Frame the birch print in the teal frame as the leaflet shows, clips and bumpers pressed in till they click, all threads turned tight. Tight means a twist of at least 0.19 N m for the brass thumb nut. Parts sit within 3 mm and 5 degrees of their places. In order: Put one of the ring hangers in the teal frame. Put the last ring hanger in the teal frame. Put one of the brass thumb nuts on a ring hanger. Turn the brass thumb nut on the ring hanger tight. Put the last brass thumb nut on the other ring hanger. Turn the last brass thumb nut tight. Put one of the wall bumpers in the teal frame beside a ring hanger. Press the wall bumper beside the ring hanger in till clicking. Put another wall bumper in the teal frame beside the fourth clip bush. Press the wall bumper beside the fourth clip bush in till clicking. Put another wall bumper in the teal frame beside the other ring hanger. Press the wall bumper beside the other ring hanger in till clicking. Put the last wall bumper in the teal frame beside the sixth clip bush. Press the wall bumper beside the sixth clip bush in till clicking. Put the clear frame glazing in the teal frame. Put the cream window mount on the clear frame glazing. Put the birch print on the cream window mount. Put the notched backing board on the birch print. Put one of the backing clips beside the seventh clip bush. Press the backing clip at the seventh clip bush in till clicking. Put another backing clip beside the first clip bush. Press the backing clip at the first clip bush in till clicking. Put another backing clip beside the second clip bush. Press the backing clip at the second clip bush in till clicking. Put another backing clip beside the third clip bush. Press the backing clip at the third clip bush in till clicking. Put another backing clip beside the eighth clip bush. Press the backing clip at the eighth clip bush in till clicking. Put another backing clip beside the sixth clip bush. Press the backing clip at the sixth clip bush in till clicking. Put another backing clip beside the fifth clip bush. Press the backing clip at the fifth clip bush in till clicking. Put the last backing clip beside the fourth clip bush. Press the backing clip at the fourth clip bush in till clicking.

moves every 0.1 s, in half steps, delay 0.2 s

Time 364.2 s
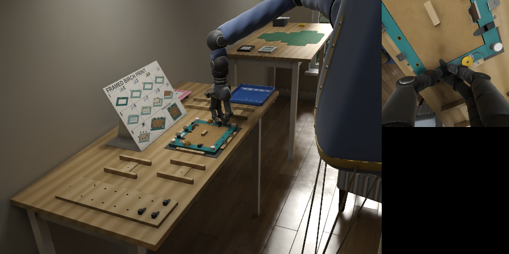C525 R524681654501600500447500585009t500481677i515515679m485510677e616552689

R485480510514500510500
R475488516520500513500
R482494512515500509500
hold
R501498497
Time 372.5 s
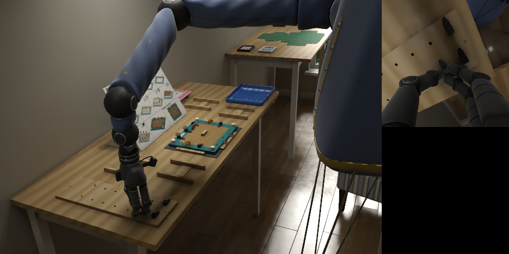C525 R446683500500600500549500413001t500487676i515513678m485506676e486550588

R501484497
R501474497
R506456506500496500500
R514436517500492500500e509454525
R529436541500486500500e519446552
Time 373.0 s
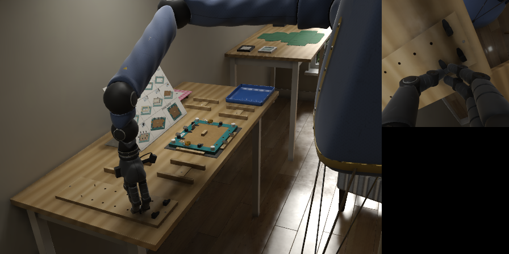C525 R446679500500600500550500413000t500487676i515514679m485506676e486549589

R547458572500476500500e530460576
R562482596499468498500e540476595
R567492604499464498500e547480598
R570498607502464499500t500504499i500491497e551482598
R571498606502464499500e558484601
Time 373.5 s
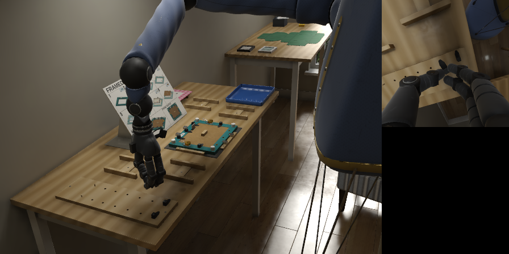C525 R458668518500600499567500425000t500487676i515514679m485506676e493537606

R570498605501464497500e563484597
R568498606499462498500e571484599
R569500608500462500500e577486598
R569498607502464499500e581488593
R571498606502464499500e587492591
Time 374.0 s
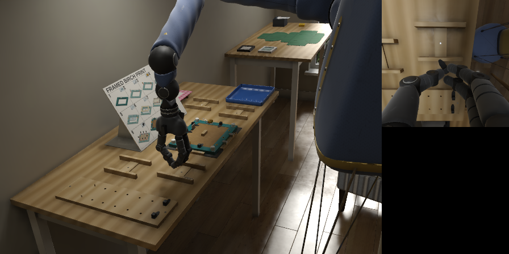C525 R476668548500600499588500453001t500487677i515513679m485506676e510531633

R568496606502464499500e595492591
R568496606502464499500e600492585
R570500605501464497500e608496583
R568498606500462500500e618500579
R568496606500462500500e629502578
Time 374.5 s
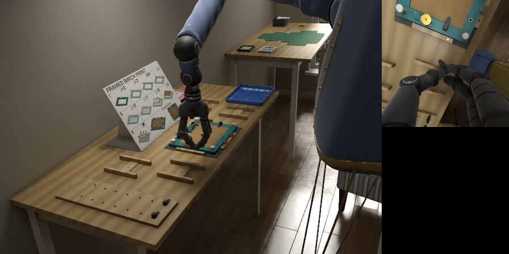C525 R496669578500600500599500486001t500487677i515513679m485506676e535528658

R571498606502464499500e630506568
R568498606502464499500e636510562
R567496604502462499500e641514556
R568498606502462499500e650522551
R567502604502464499500e645526540
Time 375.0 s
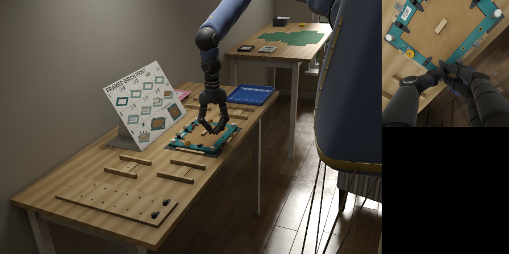C525 R515669608500600499598500522001t500487677i515513679m485506676e571529678

R563510597503466501500e636530529
R550524577503472501500e605542518
R531540549502482499500e568552513
R515542524502492499500e533546507
R505530508e511528502
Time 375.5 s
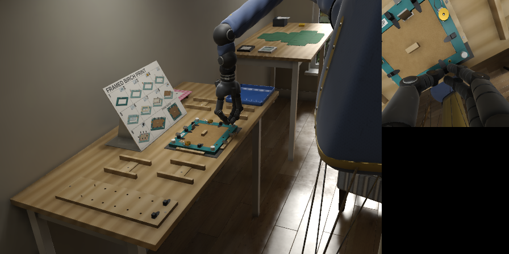C525 R531673633500600499587501550001t500487677i515513679m485506676e608536688

R502514499e508520502
hold
hold
hold
R501498497
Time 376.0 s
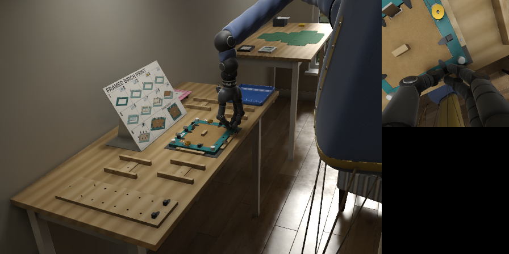C525 R532679636500600500586500551001t500487677i515513679m485506676e611544689

R498500497
R496500498
R496500498e506514501
R499502498e508522502
R503502498e510516501
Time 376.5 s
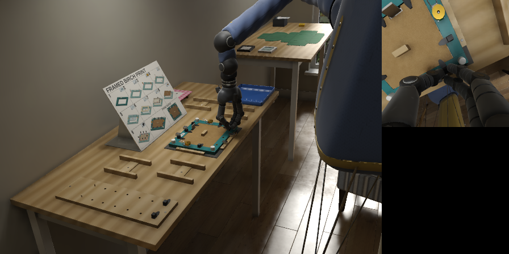C525 R531679636500600500586500551001t500487677i515513679m485506676e611544689

R502502496e508514502
R501502497e510516501
R501502497e506510501
R501504497e507510500
R501502497
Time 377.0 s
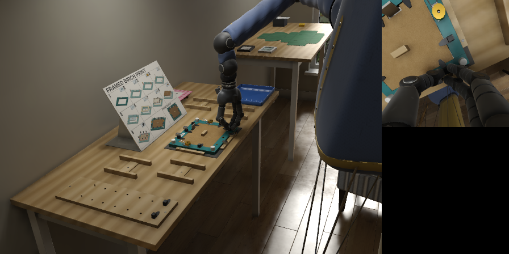C525 R531681636500600500586500551001t500487677i515513679m485506676e612548689

R502502496
hold
hold
R502500499
hold
R501496497
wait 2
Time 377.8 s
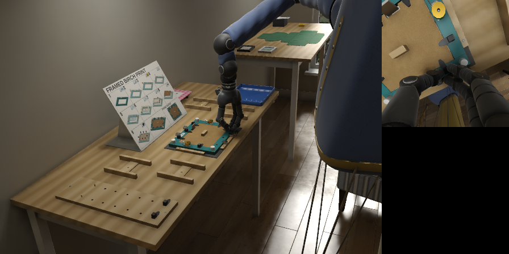C525 R531682636500600500586500551001t500486677i515513679m485506676e612549689

hold
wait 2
R503498498t500498499i500499500
Ri500499500
Rt500498499i500499500
R501498497t500497499i500499500
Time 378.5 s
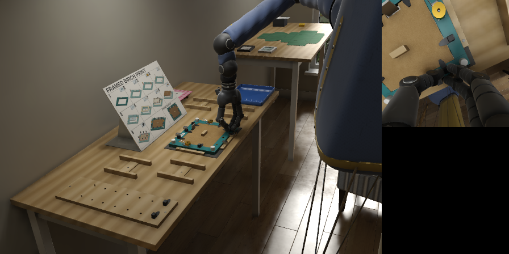C525 R531682636500600500586500551001t500486677i515513679m485506676e612549689

Rt500497500
Rt500496501
Rt500498501i500500499
hold
hold
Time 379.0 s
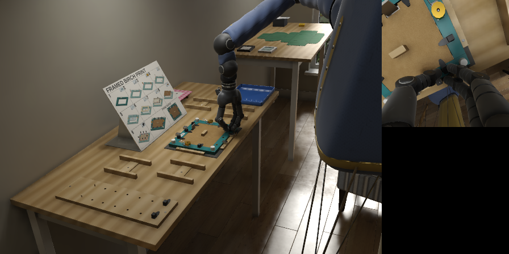C525 R531682636500600500586500551007t500480676i515513679m485506676e612549689

R501488497t500498500i500508499m500514502
R501478497i500509499
R503474498502502499500t500499500i500507500
R507478503504502495500i500502501
R513484513507500486500
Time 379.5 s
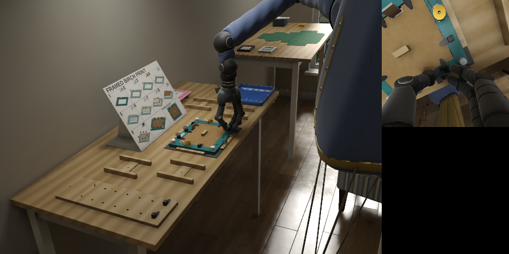C525 R531679636500600500586500551018t500478677i515520677m485518678e613549689

R517490520512498478500i500499500
R511494514511500484500
hold
hold
hold
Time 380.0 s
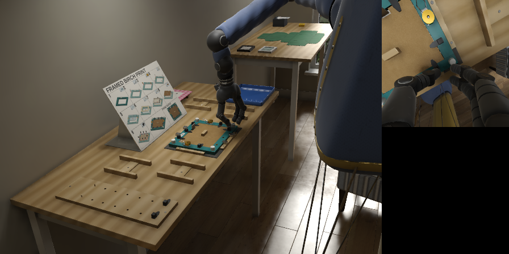C525 R534677639512599507585486550019t500478677i515520678m485520678e605547688

hold
R501500497
R501504497
R501506497
R501506497
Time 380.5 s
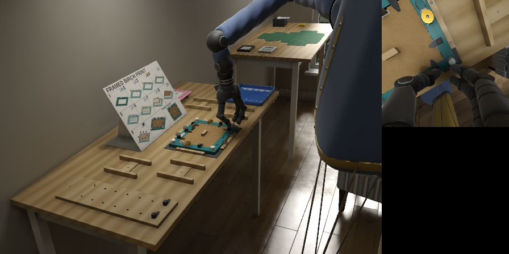C525 R535677639512599507585486550019t500478677i515520678m485520678e604547688

R503508498
R503510498
R504512500t500497501
R504514500501500497500
R507518500t500495502
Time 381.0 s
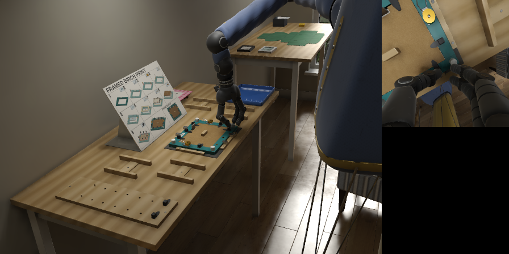C525 R534678639511599507585487551016t500481675i515520678m485520678e604547688

R507518500t500494503
Rt500493504
Rt500492505
Rt500491505
Rt500490505
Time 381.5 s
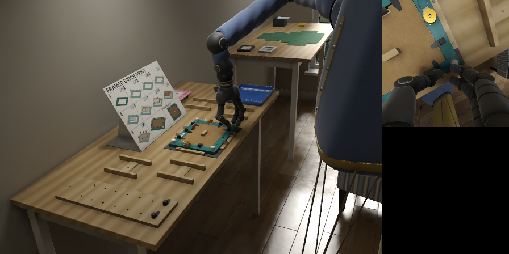C525 R534679639511599507585487551015t500482674i515520678m485520678e604547688

R507516500t500489505i500501500
R507504500t500488505
R505488497t500487505
R497466481503506498500t500488505e484484498
R482448457503514501500e468478495
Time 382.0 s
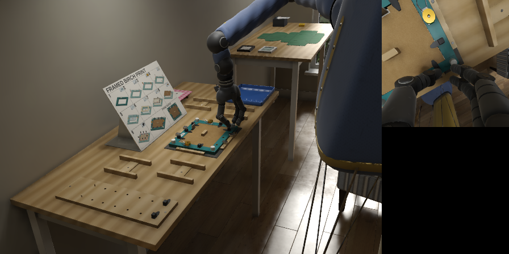C525 R534678639511599506585487551019t500479677i515521678m485520678e604547688

R464458426503524501500t500503498e434484490
R452480400502532503500t500508497e402490480
R445494388503538505500t500507497e384494472
R442498385502540503500t500504498e381498467
R442500385500540504500e384502461
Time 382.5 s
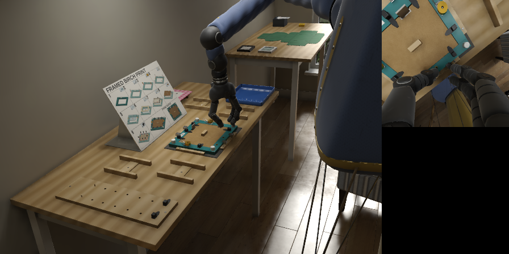C525 R525670622510599506594488532023t500475678i515521678m485520678e589543686

R442498385502540506500e388506456
R444498384502540506500e387508447
R444496384500540504500e391508442
R442496385500540504500e396508439
R441500383499540506500e404516433
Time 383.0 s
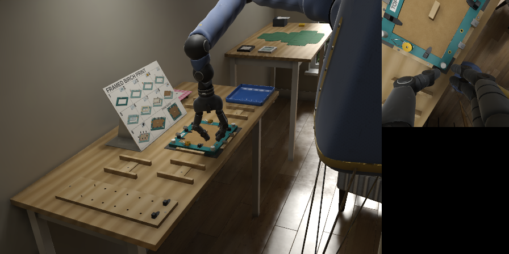C525 R509670591508600505600492494021t500477676i515521678m485520678e554543672

R442498385499540506500e408516428
R443498387500540504500e411518424
R442494385499540506500e415514419
R443500382499542506500e418522417
R441498383500540507500e425520417
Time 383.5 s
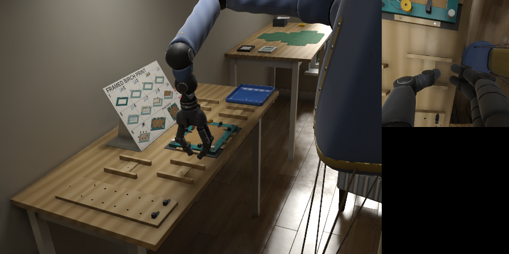C525 R492670559506600503590496457021t500477676i515521678m485520678e525545652

R444502384500540504500
R444498388499540506500
R446504390499538506500
R449520395498536504500e441486402
R454536403498532504500e448492405
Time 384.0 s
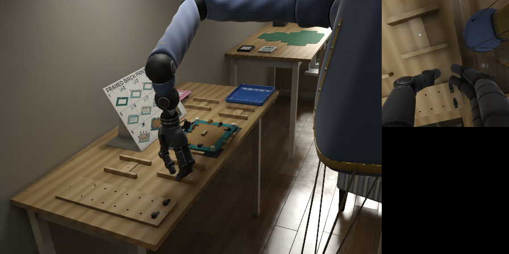C525 R476671528502600502568499426021t500477676i515521678m485520678e503551626

R465532432498524504500
R483524463499514503500
R492508488
hold
hold
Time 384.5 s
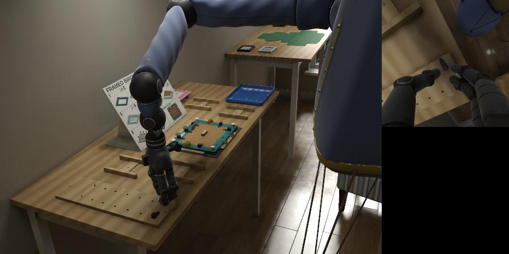C525 R466678509501600501550500413021t500477676i515521678m485520678e492553605

hold
hold
hold
hold
R503500501
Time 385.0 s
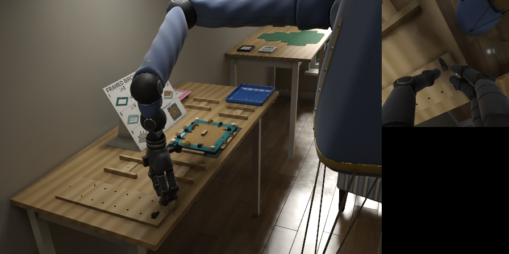C525 R466678509500600500550500413021t500477676i515521678m485520678e492553605

hold
hold
hold
R500506496
R498516497
R499518498498502501500
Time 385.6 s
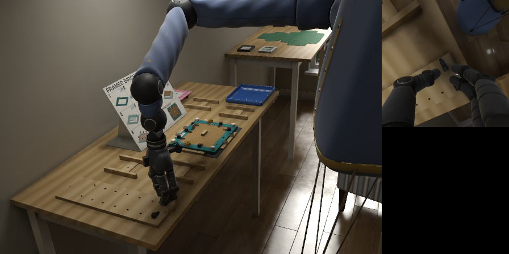C525 R466679510500600500550500413021t500477676i515521678m485520678e492554605

R499514498
R502510499500500500500
R501506497
R501502497
hold
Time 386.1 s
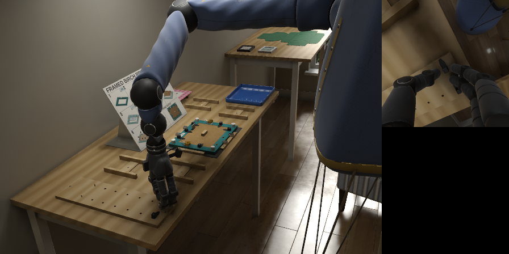C525 R466683510500600500549500413021t500477676i515521678m485520678e492557605

hold
Rt500504500i500496500m500495500
Rt500505500i500495500
Ri500495500m500494500
Rt500505500i500495500m500494500
Rt500505500i500495500m500494500
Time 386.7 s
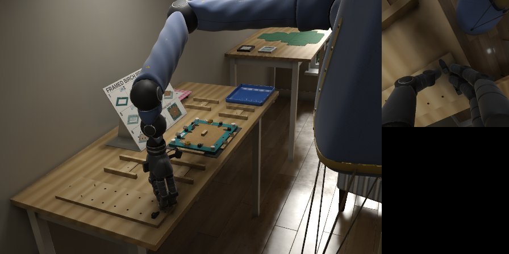C525 R465683510500600500549500413015t500480676i515518678m485517678e492557605

Rt500505500i500495500m500494500
Rt500502500i500498500m500494500
Rt500502499i500497499m500498499
Rt500505498i500495498m500498498
Rt500505497
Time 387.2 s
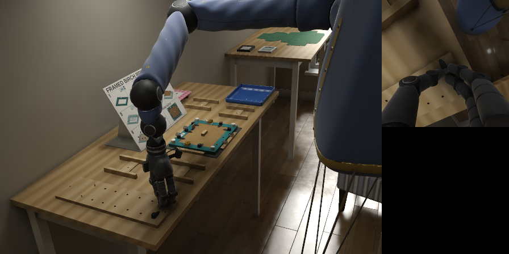C525 R465683510500600500549500413003t500485677i515514679m485509679e492557605

Rt500506498i500494498m500497499
hold
Ri500493498
R502494496i500493497
R502490496
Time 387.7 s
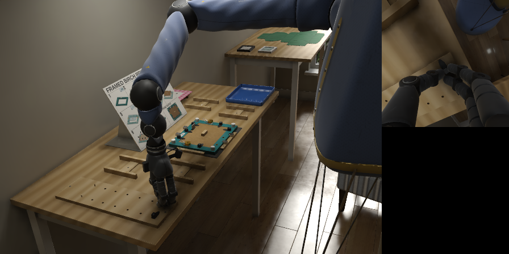C525 R465683510500600500549500413000t500487676i515514679m485505677e492557605

R501480497
R503470501
R507448510500496500500
R514432525500488500500e513442532
R530442554500476500500e525428550
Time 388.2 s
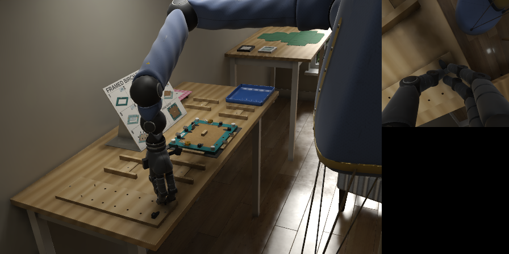C525 R466680510500600500549500413000t500487676i515514678m485505676e492555606

R545466581500466500500e541446574
R554484598500460500500e554474591
R559496605499456498500e564486599
R558498608501454497500e569482599
R558498608502454499500e575484597
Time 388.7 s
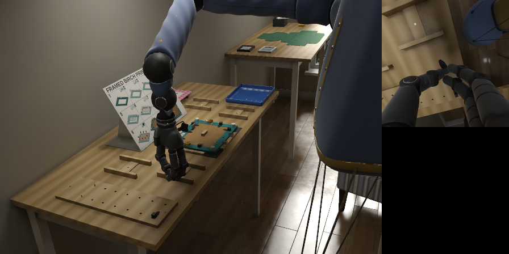C525 R475668527499600500569500428000t500487676i515514678m485505676e501541622

R558498605500454500500e582488594
R558498605500454500500e591488596
R560498607502454499500
R558496608502454499500
R557498606502454499500
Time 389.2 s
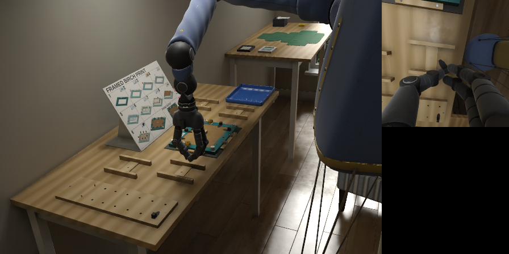C525 R490668557499600499593500464000t500487676i515514678m485505676e523536649

R558498605500454500500e619496580
R558498605500454500500e625496576
R557496606502454499500e629502571
R558496608502454499500e634504563
R558500605502454499500e632506553
